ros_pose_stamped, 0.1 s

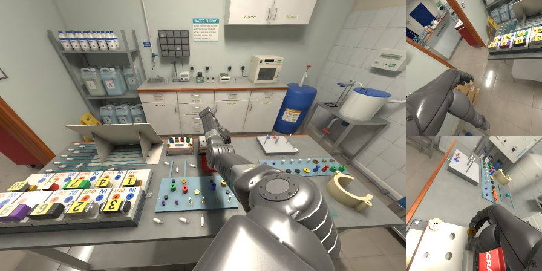R 392 -635 75, 0 0 -100, -90 -44 0, 14, tips 13 33 123, 23 63 125, 6 61 124, -10 42 56, -22 42 51. L 260 523 486, 0 0 -100, -100 0 0, 96, tips 15 12 123, 21 -106 124, 4 -106 125, -13 -107 122, -28 -104 102. Base. Head -48 38. Camera 48 -63 639, 53 -59 -61, -75 -67 0
right_pose: {position: {x: 0.3916, y: -0.6350, z: 0.0750}, orientation: {x: -0.848, y: 0.529, z: 0.002, w: 0.002}}
right_gripper: {position: 0.0143}
right_thumb: {thumb_x: 0.0135, thumb_y: 0.0327, thumb_z: 0.1234}
right_index: {index_x: 0.0233, index_y: 0.0629, index_z: 0.1251}
right_middle: {middle_x: 0.0062, middle_y: 0.0611, middle_z: 0.1243}
right_ring: {ring_x: -0.0104, ring_y: 0.0422, ring_z: 0.0560}
right_little: {little_x: -0.0219, little_y: 0.0418, little_z: 0.0507}
left_pose: {position: {x: 0.2602, y: 0.5232, z: 0.4856}, orientation: {x: 0.708, y: -0.706, z: -0.001, w: 0.002}}
left_gripper: {position: 0.0960}
left_thumb: {thumb_x: 0.0151, thumb_y: 0.0120, thumb_z: 0.1231}
left_index: {index_x: 0.0211, index_y: -0.1057, index_z: 0.1242}
left_middle: {middle_x: 0.0040, middle_y: -0.1062, middle_z: 0.1253}
left_ring: {ring_x: -0.0125, ring_y: -0.1069, ring_z: 0.1215}
left_little: {little_x: -0.0281, little_y: -0.1044, little_z: 0.1022}
base: {forward: 0.0000, left: 0.0000, turn_left: 0.000}
head: {pan: -0.841, tilt: 0.655}

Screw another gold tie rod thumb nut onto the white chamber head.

right_pose: {position: {x: 0.3925, y: -0.6359, z: 0.0767}, orientation: {x: -0.860, y: 0.511, z: 0.002, w: 0.002}}
right_gripper: {position: 0.0000}
right_thumb: {thumb_x: 0.0150, thumb_y: 0.0366, thumb_z: 0.1229}
right_index: {index_x: 0.0228, index_y: 0.0604, index_z: 0.1246}
right_middle: {middle_x: 0.0062, middle_y: 0.0591, middle_z: 0.1238}
right_little: {little_x: -0.0213, little_y: 0.0415, little_z: 0.0508}
left_pose: {position: {x: 0.2603, y: 0.5230, z: 0.4856}, orientation: {x: 0.708, y: -0.707, z: -0.001, w: 0.002}}
base: {forward: -0.0001, left: 0.0000, turn_left: 0.000}
